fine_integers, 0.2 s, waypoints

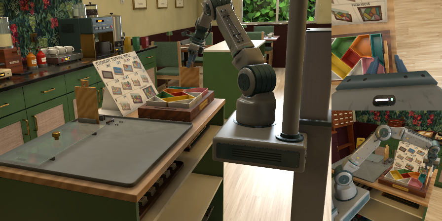R 492 -489 197, 33 1 -94, 2 -100 0, 44. Base. Camera -136 1302 493, 38 -88 -28, -92 -39 -4
49188,-48911,19661,-30901,-282,-5313,4399,0,0,0

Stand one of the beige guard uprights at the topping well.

49179,-48897,19688,-30910,-223,-5286,4387,-2,-2,-5
